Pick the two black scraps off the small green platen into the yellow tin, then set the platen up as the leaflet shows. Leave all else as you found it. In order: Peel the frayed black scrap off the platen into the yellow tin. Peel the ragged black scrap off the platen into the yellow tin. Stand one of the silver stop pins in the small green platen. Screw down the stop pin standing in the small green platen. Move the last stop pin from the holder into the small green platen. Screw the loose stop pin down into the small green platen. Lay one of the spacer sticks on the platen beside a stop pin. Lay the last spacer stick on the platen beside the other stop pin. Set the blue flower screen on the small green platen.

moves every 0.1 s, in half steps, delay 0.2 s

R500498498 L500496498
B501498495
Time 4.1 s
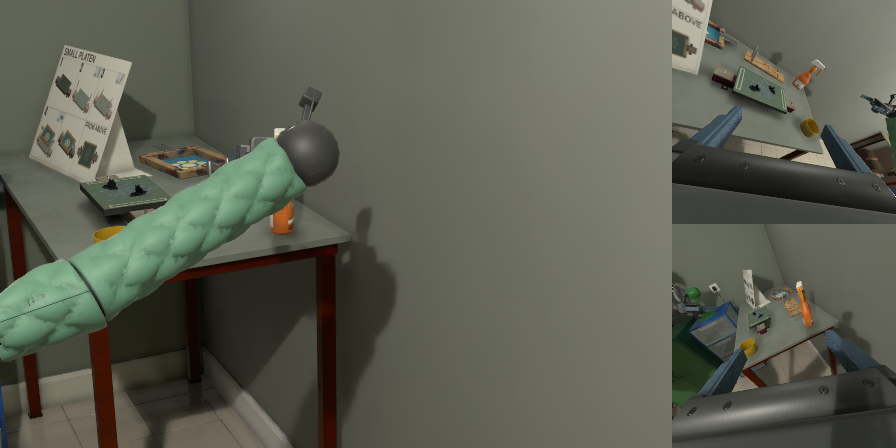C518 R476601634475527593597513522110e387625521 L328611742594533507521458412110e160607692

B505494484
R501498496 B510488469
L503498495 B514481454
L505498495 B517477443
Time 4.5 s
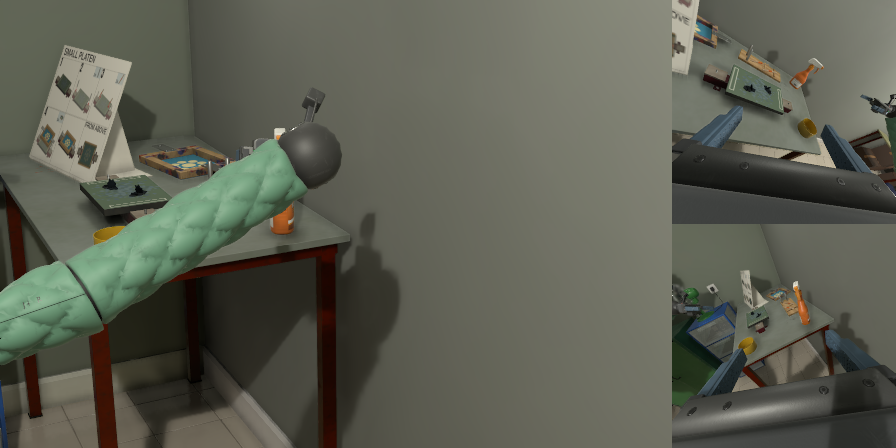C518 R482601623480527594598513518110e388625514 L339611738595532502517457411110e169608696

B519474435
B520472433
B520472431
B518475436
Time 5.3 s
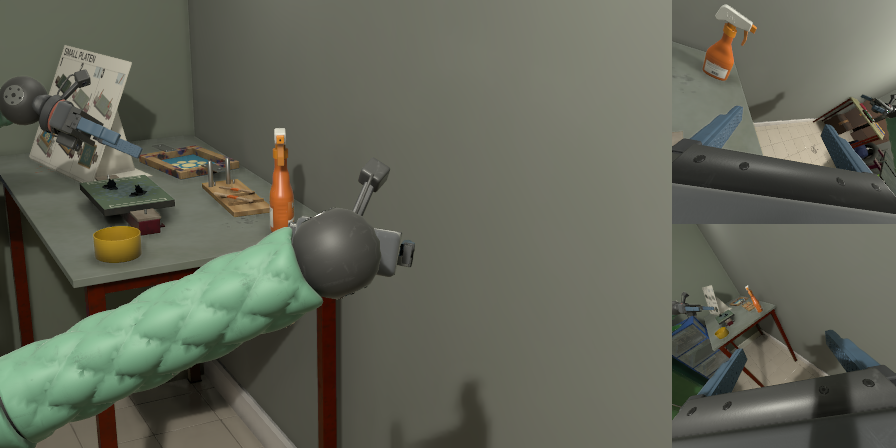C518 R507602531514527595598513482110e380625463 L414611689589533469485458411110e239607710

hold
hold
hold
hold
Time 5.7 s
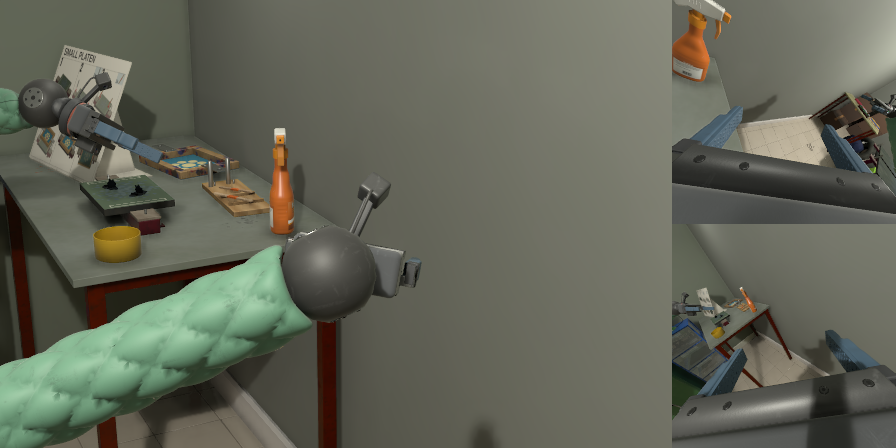C518 R507601524516527595597513480110e379625460 L418611684588533467482457411110e244607710

hold
hold
hold
hold
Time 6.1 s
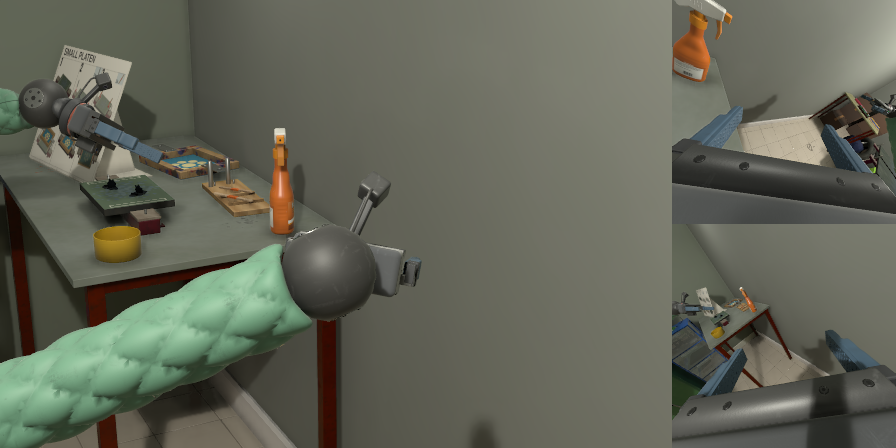C518 R507601524516527595597513480110e379625460 L419611684588533467482457411110e245608710

hold
L500498498
L503500493502502500500
L506500491502506502500
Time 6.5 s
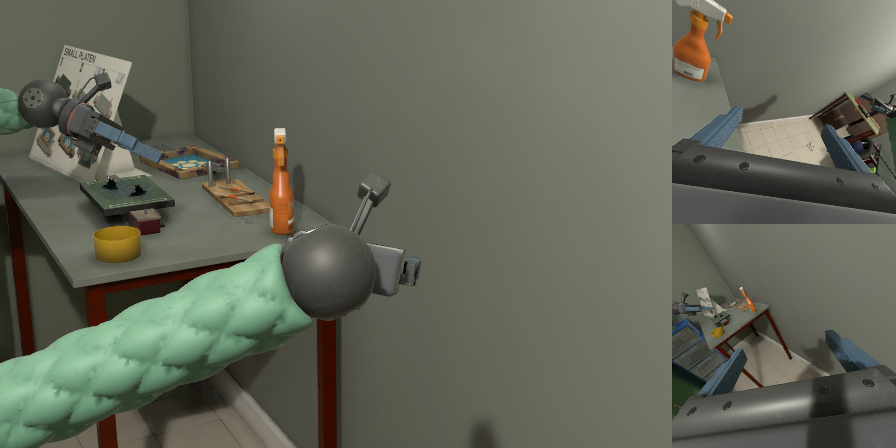C518 R507601524516527595597513480110e379625460 L419611685589533467482457411110e245607710

L510502488503508504500
L513504485505510503500e532488531
L515506481507512503500e536482538
L515510481509512504500e538478542
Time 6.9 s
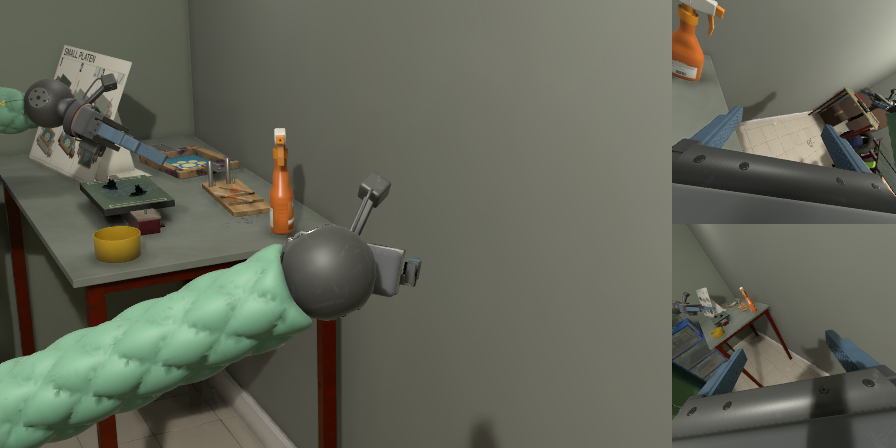C518 R507601524516527595597513480110e379625460 L421612682586535463478459411110e249606715

L515512481509514504500e543476545
L515512483509516504500e546470548
L515516485511518506500e551464553
L512518488514518508500e553458555
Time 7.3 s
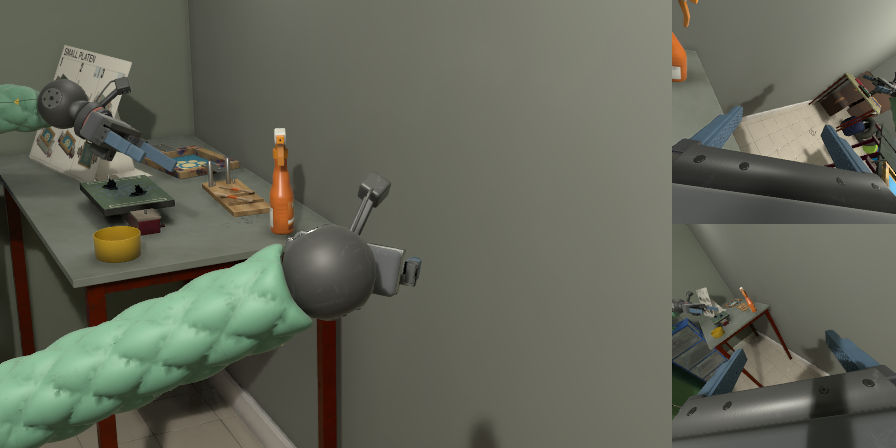C518 R507601524516527595597513480110e379625460 L425616678580540456470464412110e257600724

L509520492514518510500e551454553
L506520499516518509500e553446553
L503522507516518511500e553440555
L499526516518516511500e551436553
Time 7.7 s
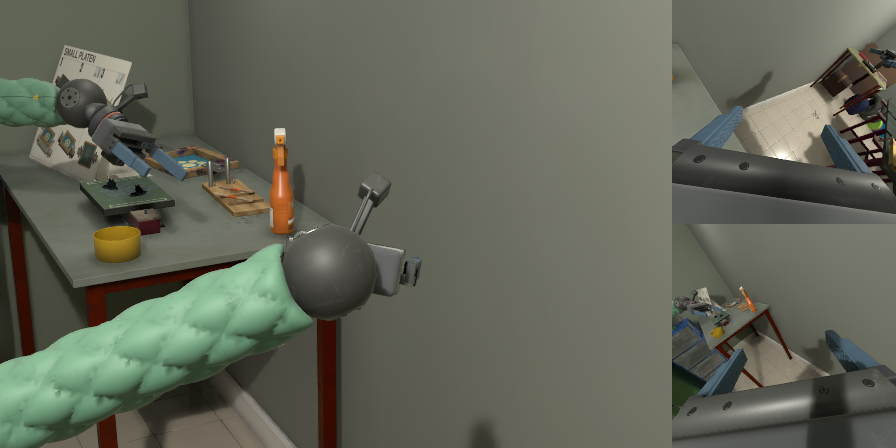C518 R507601525516527595597513480110e379625460 L428621677571550451460472413110e266589736

L495526525518516511500e546432550
L491524538519516513500e544426549
L487522547521514514500e539424544
L481522559521512514500e534420540
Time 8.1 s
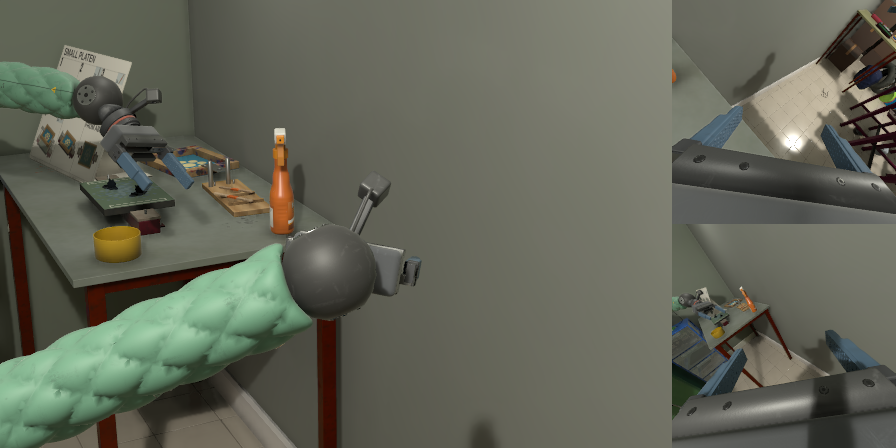C518 R507601525516527595597513480110e379625460 L427627683560563450451479415110e275572748

L476518568519510515500e527420536
L474514576521510514500e522424530
L469508583521508512500e517428523
L466504588519504513500e510430519
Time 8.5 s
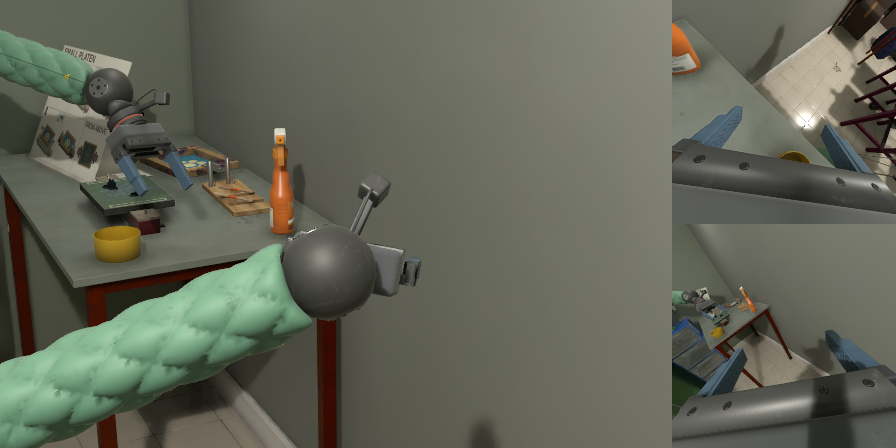C518 R507601525516527595597513480110e379625460 L423632698549576457446487417110e280552756

L462500591517504513500e507428517
L459496595517502513500e505430513
L459492593517500513500e498442509
L458488589516500511500e493448505
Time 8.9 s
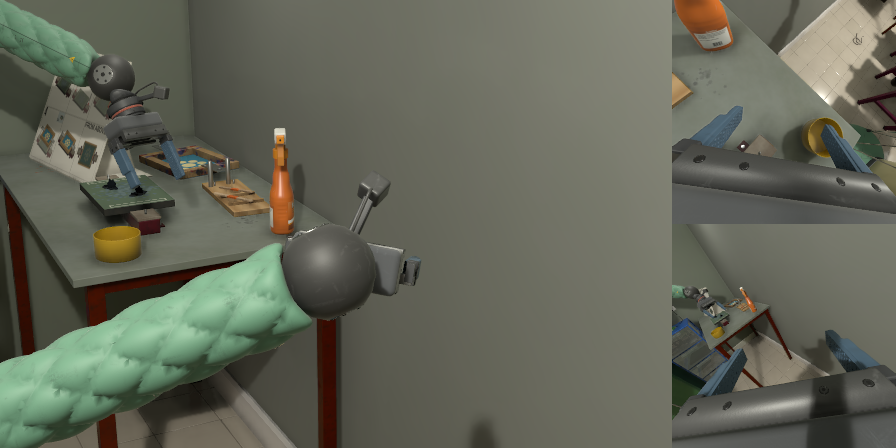C518 R507601525516527595597513480110e379625460 L415633719540585466445492417110e281532761

L457486583514500510500e493452503
L456482580512498510500
L457482575510498508500
L460484567510498508500
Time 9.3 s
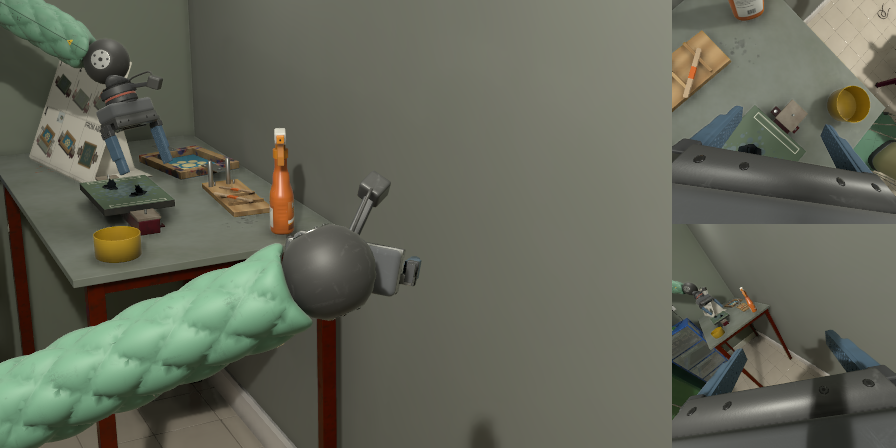C518 R507601525516527595597513480110e379625460 L406631738533591475446497416110e278518762

L466482555507498507500
L470484544507498505500
L474486535507498503500e492494500
L482488524
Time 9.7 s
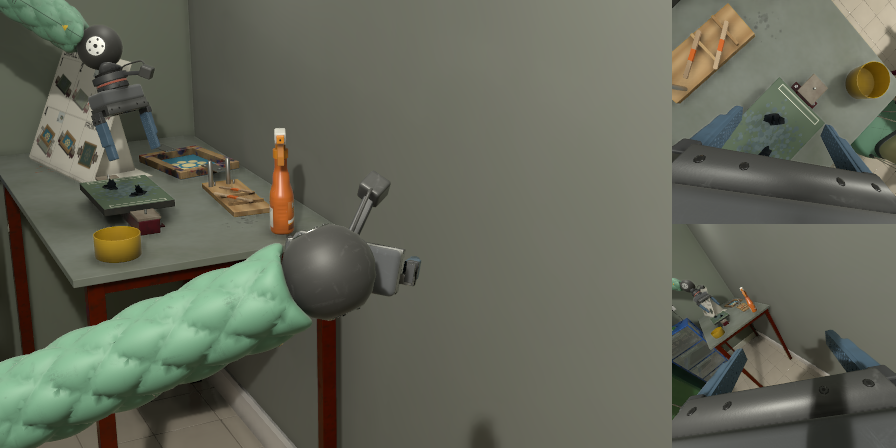C518 R507601525516527595597513480110e379625460 L398628751529594481447499415110e275508761

L489490516502498502500
hold
hold
hold
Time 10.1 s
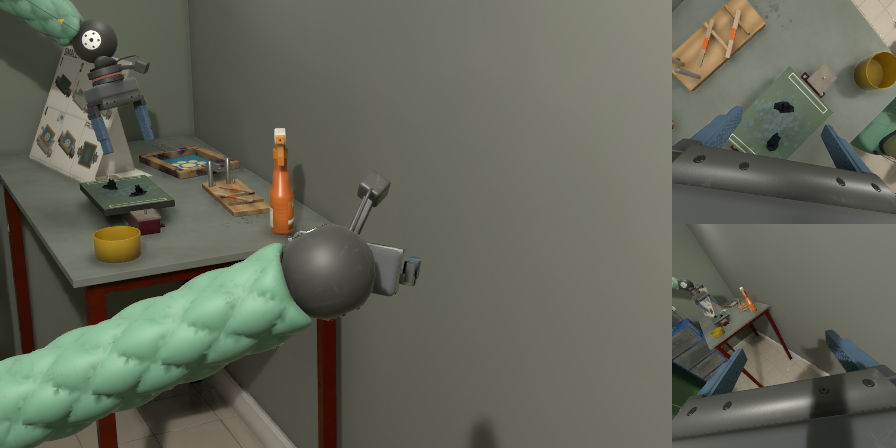C518 R507601525516527595597513480110e379624460 L396627755528595483448500415110e273506761

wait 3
L497494496
L497492496
L497492496
hold
hold
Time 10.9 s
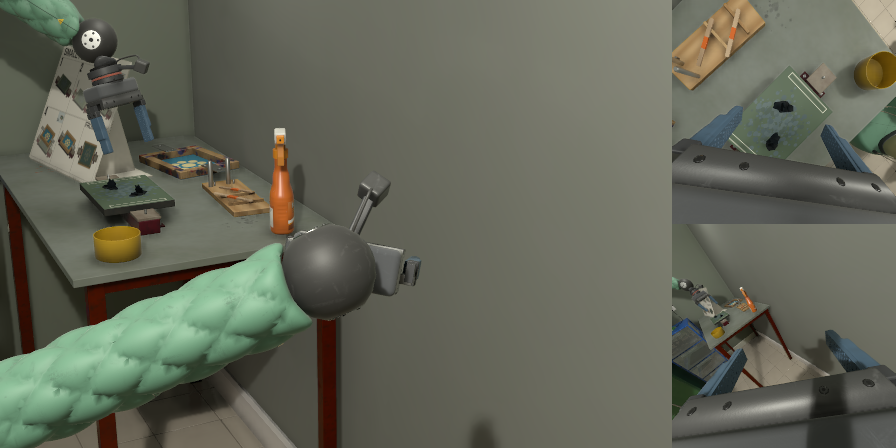C518 R507601525516527595597513480110e379624460 L396626755528595483448500415110e273506761

hold
L501512496506500497460
L505528493511498494460
L508546490520496488460
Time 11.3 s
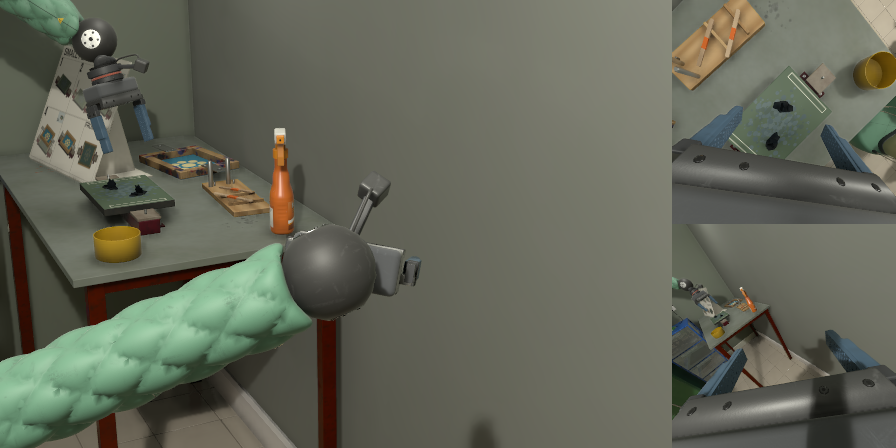C518 R507601525516527595597513480110e379624460 L396627755529595485448502415110e273506761

L513556492528496485460
L513554492526496485460
L510550490520498488464
L507540495513498492500
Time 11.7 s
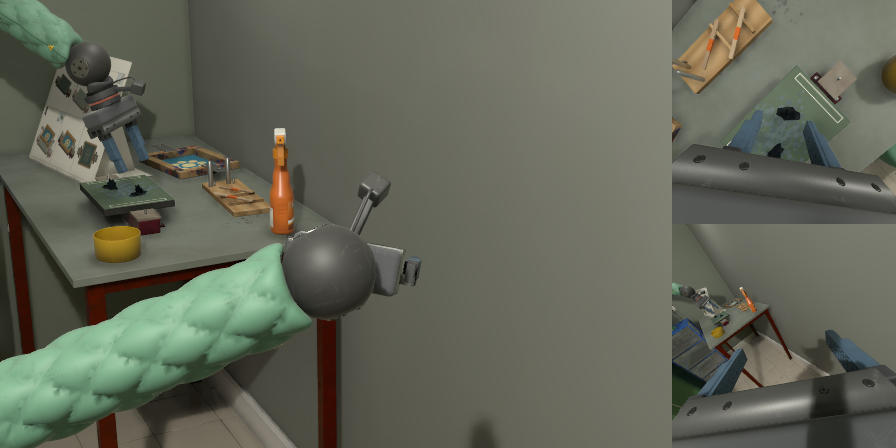C518 R507601525516527595597513480110e379624460 L399639753538593501451521415037e276514761

L503532495
L501516496
L499502496
hold
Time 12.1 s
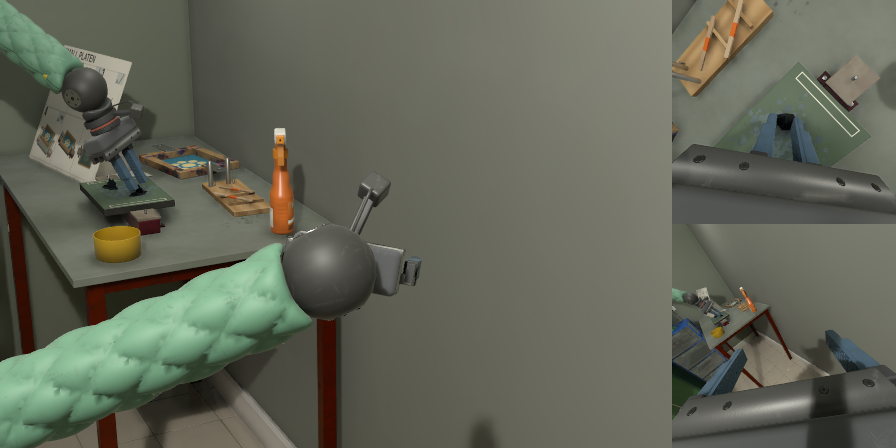C518 R507601525516527595597513480110e379624460 L400647752541591506453527416021e277520761

hold
L500496498500500500479
hold
L498496498
hold
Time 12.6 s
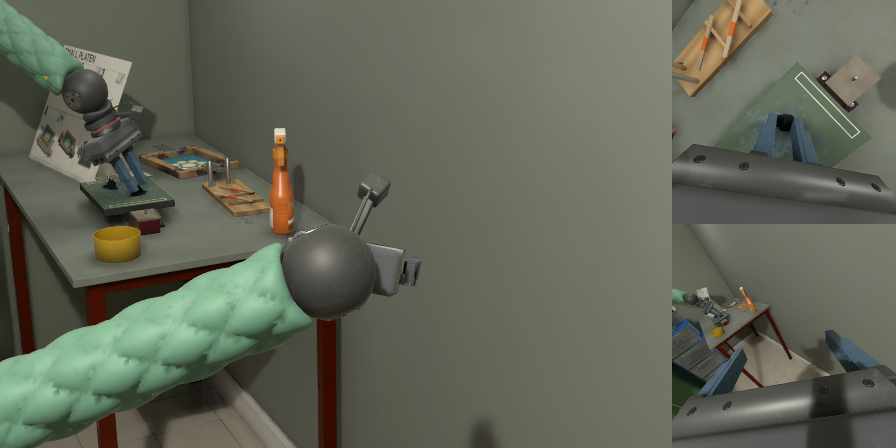C518 R507601524516527595597513480110e379624460 L400647752541591506453527416009e277520761

hold
hold
L500490498
L499476496
L499462486500498500500
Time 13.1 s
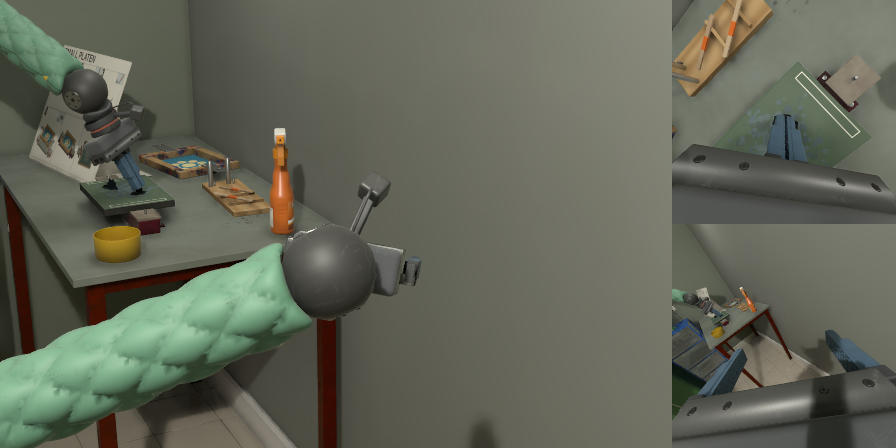C518 R507601525516527595597513480110e379624460 L400647752541591506453527416002e277519762

L499450464496490501500
L501452433492480501500
L504470402488468502500
L508488380484460501500
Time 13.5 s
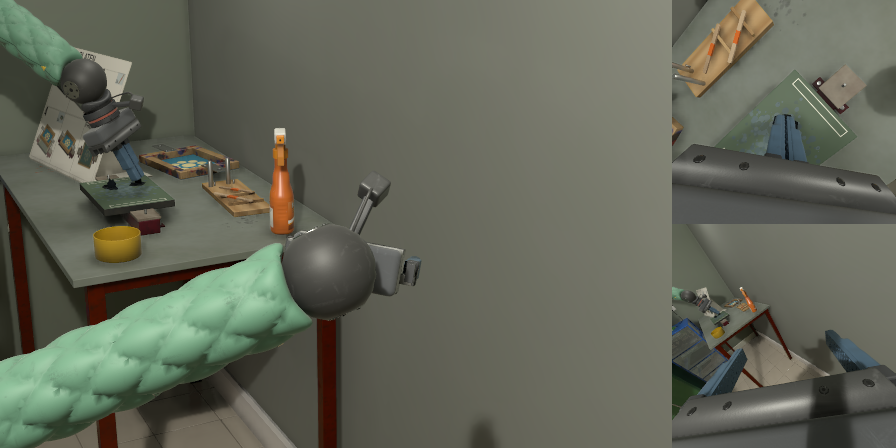C518 R507601525516527595597513480110e379624460 L400639747540591507457525413002e276515761

L509496376482456499500
L508498372482454499500
L506498373481454497500
L506498381483458495500
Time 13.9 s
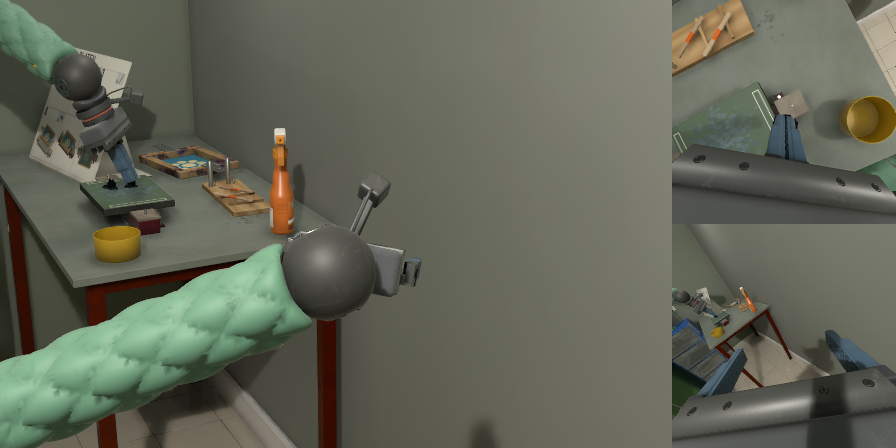C518 R507601524516527595597513480110e379624460 L402636721538592507486513402002e280527761

L507502395487466496500
L504510416489476498500
L502516449493486497500
L501516473
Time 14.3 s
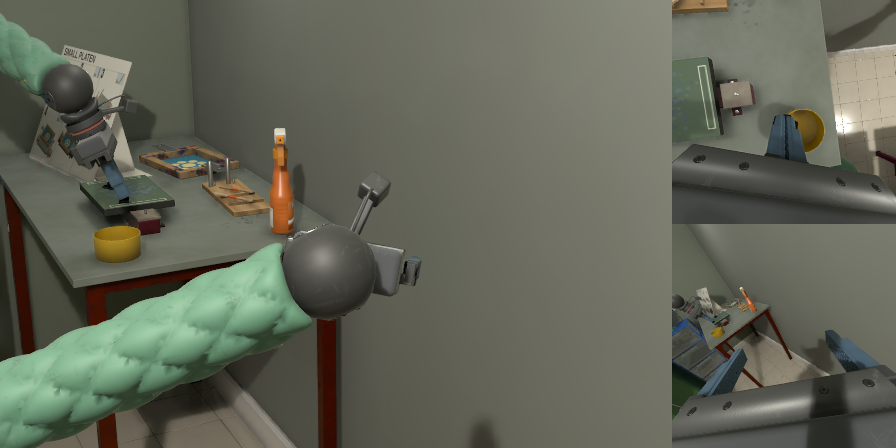C518 R507601524516527595597513480110e379625460 L404637697538592508515502401002e285543759

L498508490
L497500496500500500500
hold
hold
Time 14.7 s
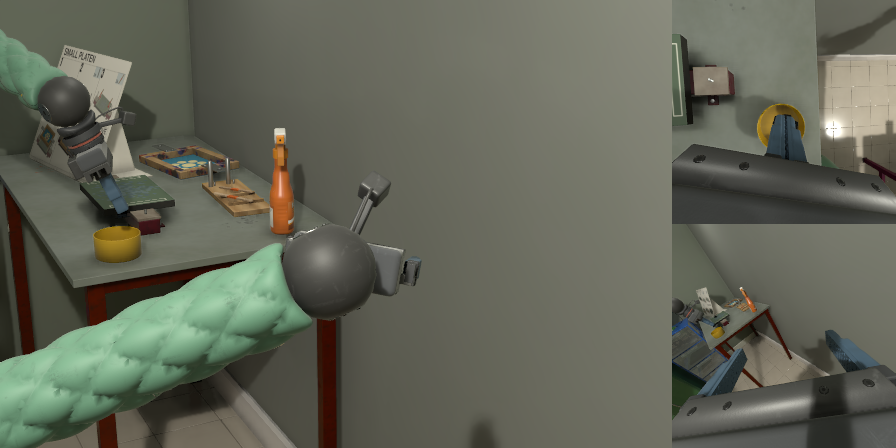C518 R507601525516527595597513480110e379624460 L404640692538592508519500402002e286547758

L502506498
L504518497
L502532498
L499538496
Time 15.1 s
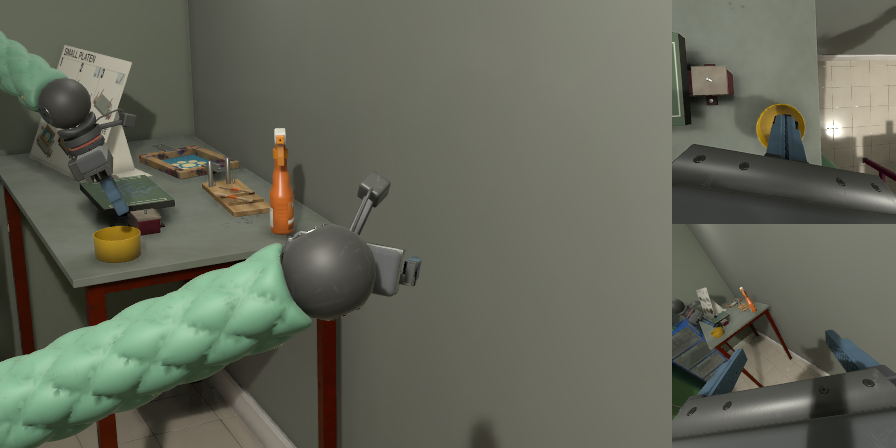C518 R507601524516527595597513480110e379625460 L405643692538592507519500402002e287549758

L499542496
L498540498
L500532498
L500520498
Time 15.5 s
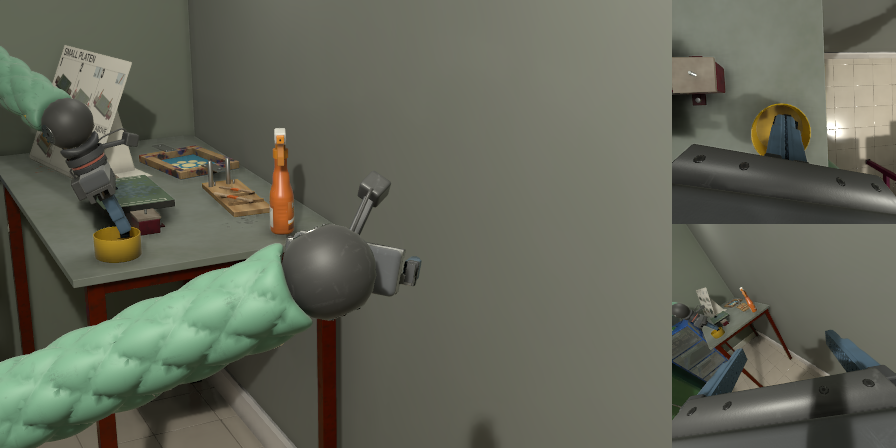C518 R507601525516527595597513480110e379625460 L405652692538592507519500402002e287556756

L498510498
hold
hold
hold
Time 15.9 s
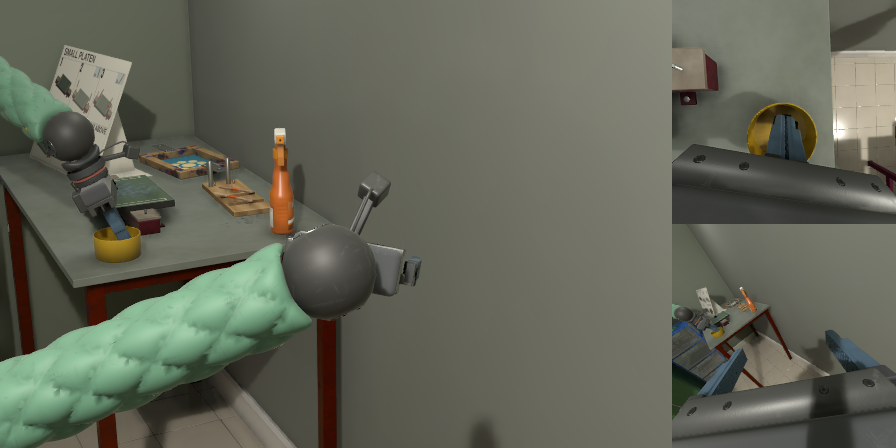C518 R507601525516527595597513480110e379624460 L405656692538592507519500402002e288558755

L498496498500500500520
hold
hold
hold
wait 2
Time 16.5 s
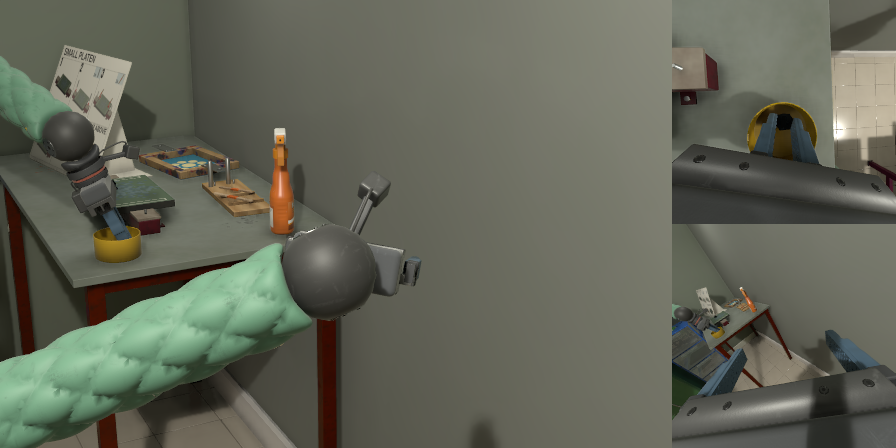C518 R507601525516527595597513480110e379625460 L405655692538592507519500402022e287558755

L500490498
L500478498
L498458502e508478509
L495438505500498500500
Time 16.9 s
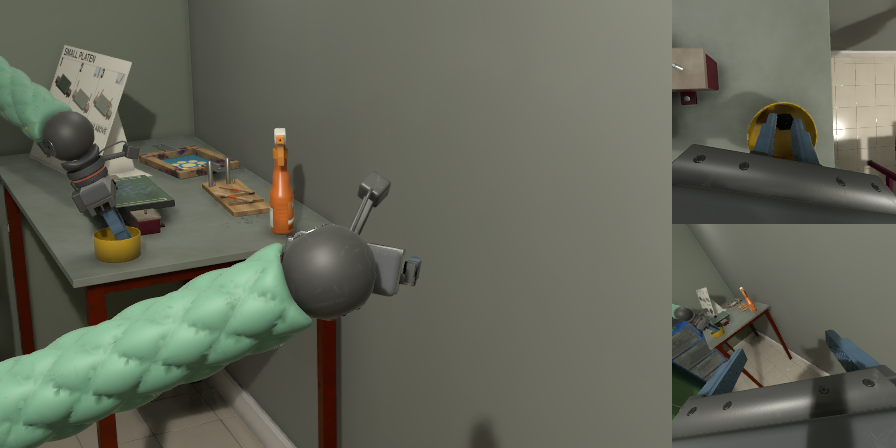C518 R507601525516527595597513480110e379625460 L405655692538592507519500402022e287557755

L489432527500494500500
L475442560500488502500
L466458588500480502500
L460472603498476502500
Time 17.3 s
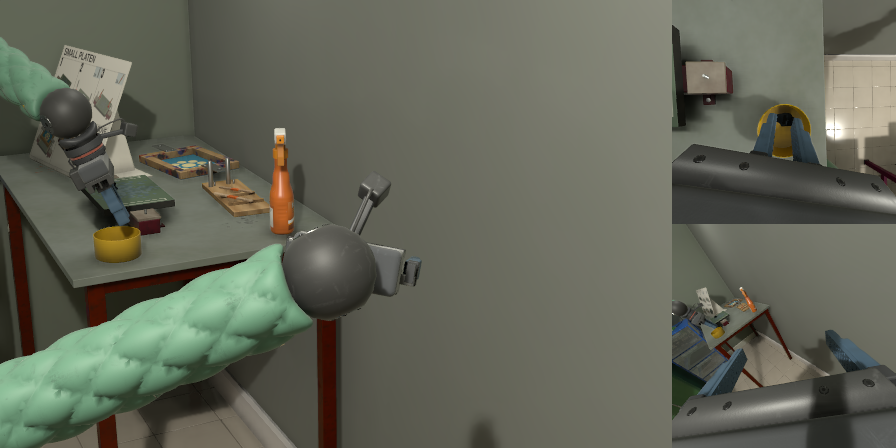C518 R507601525516527595597513480110e379625460 L404644695538592508521500402022e286548758

L459484604499474504500
L460484609499472504500
L459484607498472502500
L459484607498472502500
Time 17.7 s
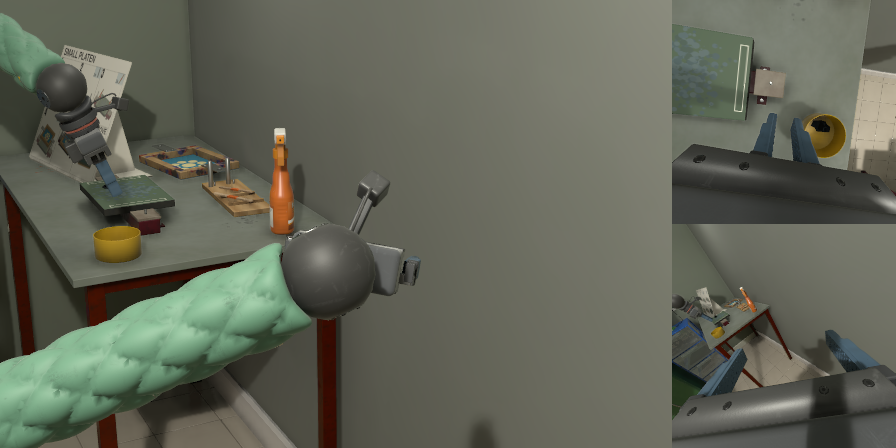C518 R507601525516527595597513480110e379625460 L395637719533593515540500408022e278521761

L459484604499474504500
L459484604499474504500
L461484595500478502500
L466486580500482502500
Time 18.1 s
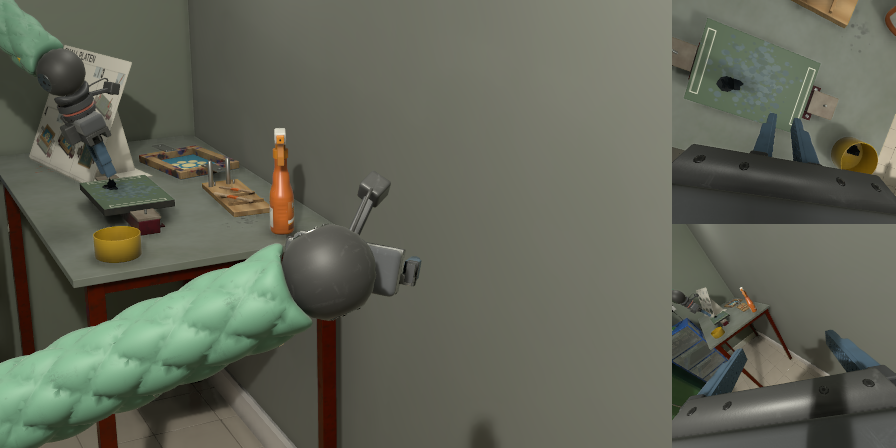C518 R507601524516527595597513480110e379625460 L386635743528594519558500418022e274504761

L476490557500488502500
L483492540500492500500
L490494520
L495494507
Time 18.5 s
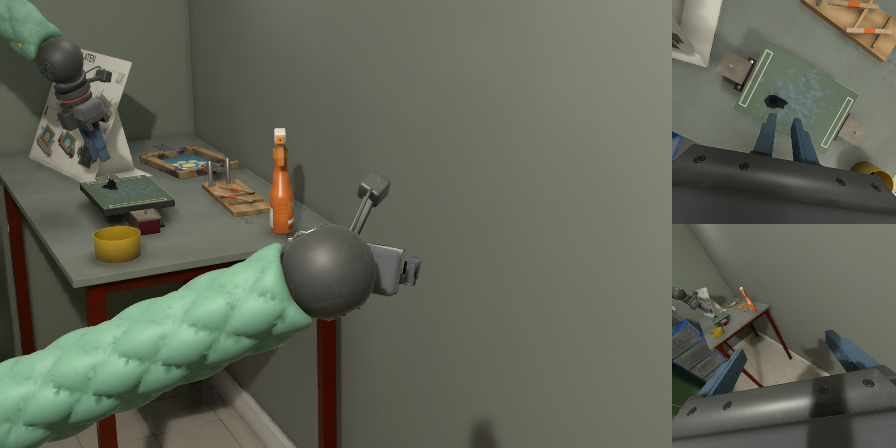C518 R507601525516527595597513480110e379625460 L380633759524595522567500426022e272496760

hold
hold
L502508500495498497500
L507520503490496490500
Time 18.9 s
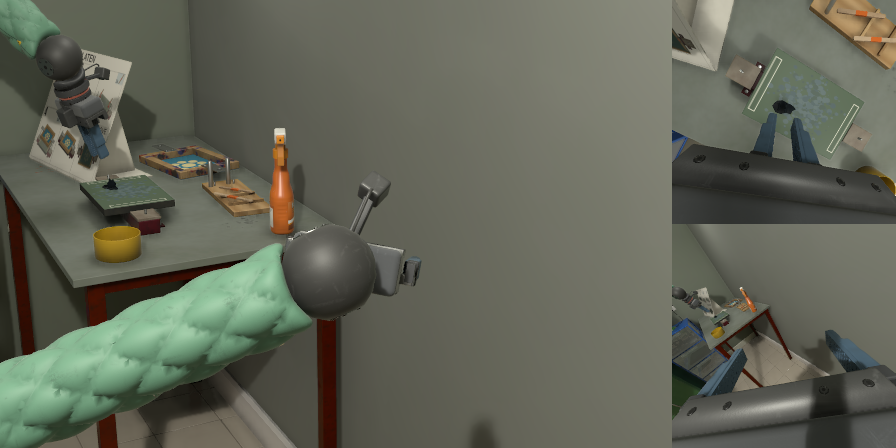C518 R507601525516527595597513480110e379625460 L379632761524595522568500427022e272496760

L509530506483496483500
L514532508477496478500
L511532506480494479500
L509530502484494483500
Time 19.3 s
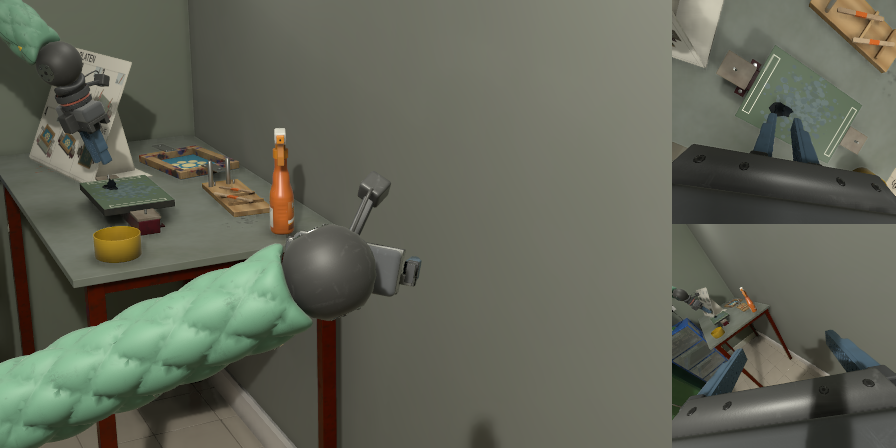C518 R507601525516527595597513480110e379625460 L381638763532594513569486429022e273499760

L506526501492498489500
L502524502
L500514498
L500502498
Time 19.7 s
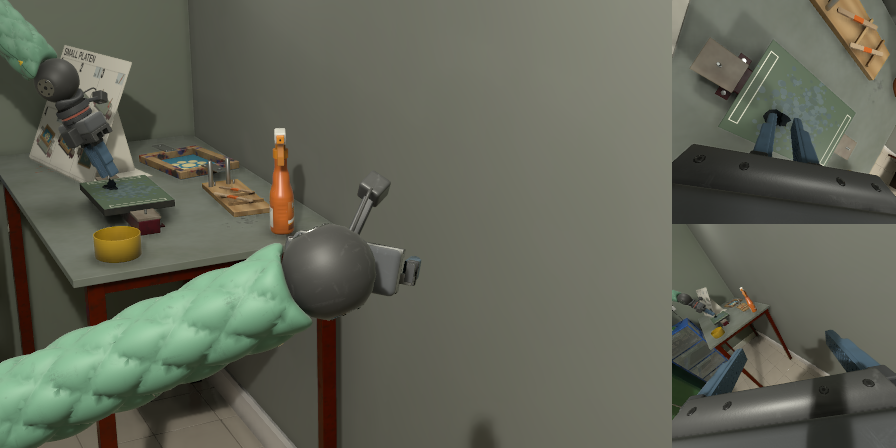C518 R507601525516527595597513480110e379625460 L383645764541591505569472433022e273504761

hold
hold
L498496498500500500479
hold
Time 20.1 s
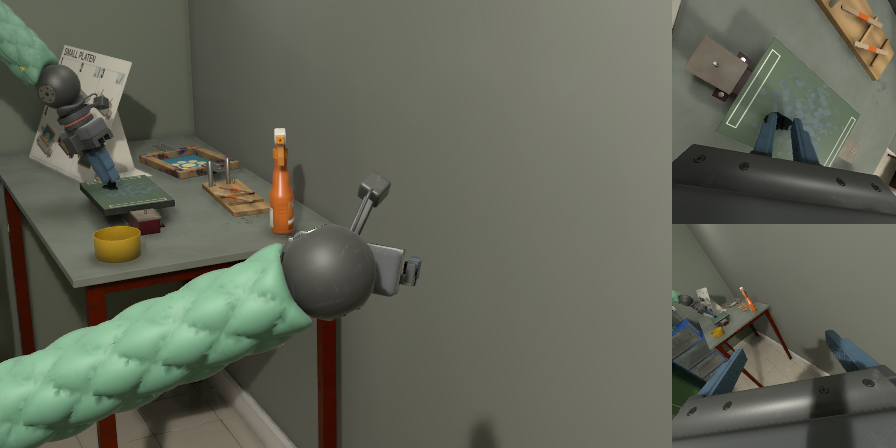C518 R507601524516527595597513480110e379625460 L384647764541591505569472433022e274505761

hold
hold
hold
hold
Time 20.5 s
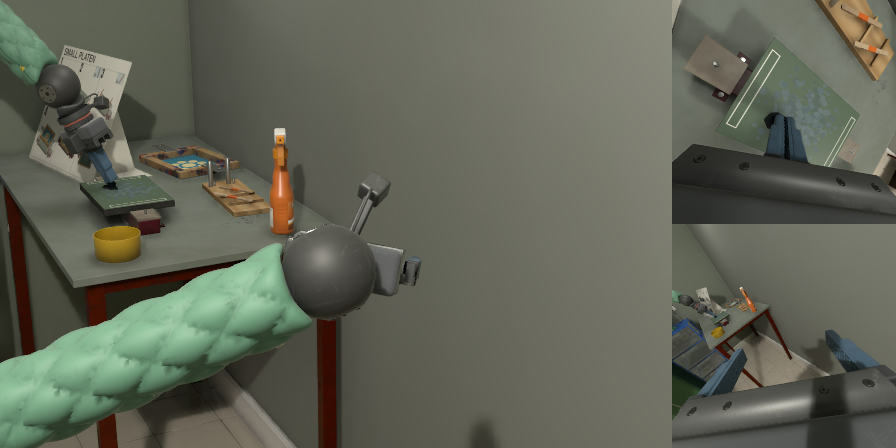C518 R507601525516527595597513480110e379625460 L384647764541591505569472433002e274505761

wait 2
L499492496
L499480496
L499466492
L504452469502506502500
